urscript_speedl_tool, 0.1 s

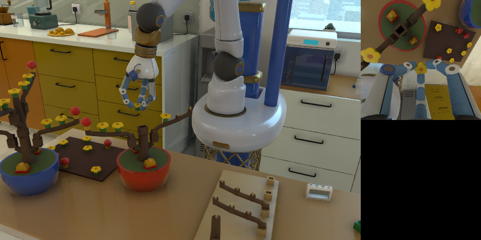R -120 370 905, -17 99 2, -74 -14 65, 23, tips 0 -19 146, 18 10 146, -17 10 146. Base. Camera 585, 1 42 91, 100 -1 0

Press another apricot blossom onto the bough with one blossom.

speedl(in_tool([-0.096, -0.152, -0.101, -0.12, -0.16, 0.65]), a=5)
rq_move(240)
set_thumb([0.000, 0.000, 0.000])
set_index([0.000, 0.000, 0.000])
set_middle([0.000, 0.000, 0.000])
set_base([0.000, 0.000, 0.00])
